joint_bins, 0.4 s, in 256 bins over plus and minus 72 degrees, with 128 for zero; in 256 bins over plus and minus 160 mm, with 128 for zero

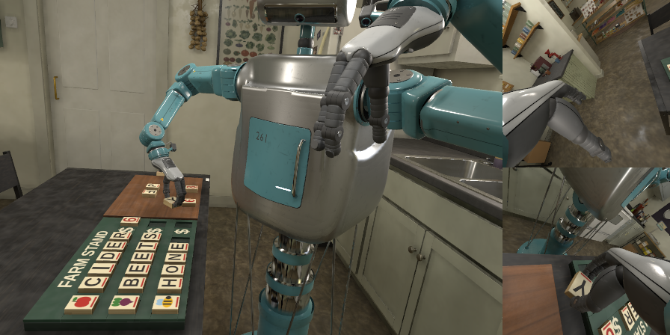R joints 86 101 -124 122 -67 46 82, 200 -357 833, 0 -1 -100, -8 100 0, 46, tips 16 16 125, 21 76 125, 4 77 125. L joints 67 73 -17 131 83 -106 46, 387 339 1183, 0 0 -100, -100 0 0, 96, tips 15 12 123, 21 -106 124, 4 -106 125. Torso joints 320. Base. Camera 709 509 1234, -68 -69 -27, -73 68 9

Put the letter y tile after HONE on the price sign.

130 75 133 127 119 136 138 81 128 130 127 128 128 128 128 128 128 128 128 128 128 128 128 128 255 128 128 128 128 128 128 128 128 128 129 128 128 128
